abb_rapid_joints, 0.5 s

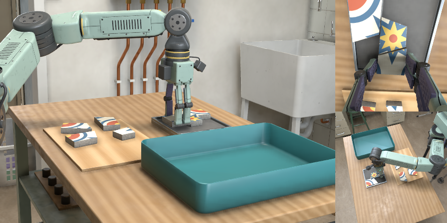R joints -58 112 85 89 69 94 -34, 751 96 45, 0 0 -100, 1 -100 0, 56. Torso joints 547. Base. Camera 89 -1000 409, 48 83 -27, 87 -50 3
MoveAbsJ [-57.9,111.6,85.5,89.4,68.6,94.4,-33.9], vmax, fine, tool0;
g_MoveTo 55.8;
Set_torso [546.8];
Set_base [0.0,0.0,0.0];

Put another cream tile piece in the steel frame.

MoveAbsJ [-58.2,111.1,85.8,90.2,69.0,93.7,-34.1], vmax, fine, tool0;
g_MoveTo 46.2;
Set_base [-0.2,-0.1,0.0];
